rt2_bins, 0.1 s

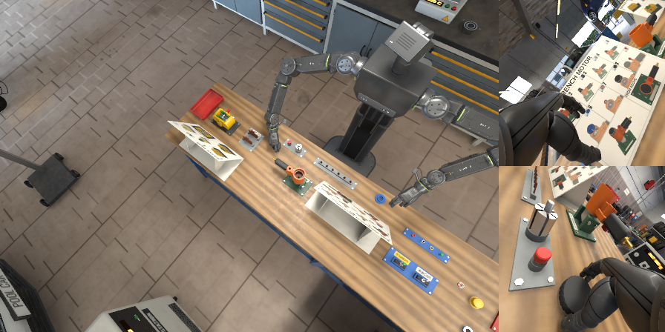R 450 -366 23, 0 0 -100, 71 70 0, 68, tips 13 0 104, 20 81 106, 5 80 106, -9 35 49, -18 34 44. L 412 345 218, 34 0 -94, -87 38 -31, 58, tips 12 -4 105, 20 -74 106, 5 -75 106, -8 -34 56, -18 -33 50. Base. Camera 996 97 1548, -20 -31 -93, -64 76 -12

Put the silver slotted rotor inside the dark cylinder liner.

0 128 128 128 128 128 128 24 128 128 128 128 128 128 128 128 128 128 127 131 129 127 129 128 128 128 128 128 128 71 128 128 128 128 128 128 128 128 128 128 128 128 128 128 128 128 128 128
